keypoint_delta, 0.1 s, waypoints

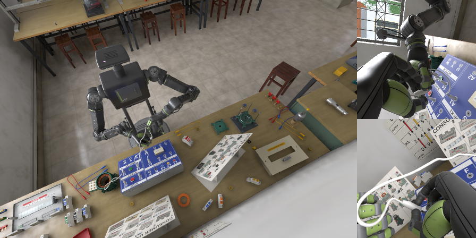R -211 967 424, 97 19 16, 16 3 -99, 0, tips 17 35 106, 19 55 108, 6 45 63, -10 43 56, -22 42 51. L -194 932 475, -18 75 -63, 98 18 -6, 25, tips 15 -26 124, 21 -67 125, 4 -66 125, -12 -67 122, -28 -69 109. Base. Camera 2018, -4 86 51, 100 4 0

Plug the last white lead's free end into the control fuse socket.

R528514508503473508505471500t502512494i503488493r500500501l500500500 L516491516500504504492500504t499501500i500500500m500499500r500499501 B500499500
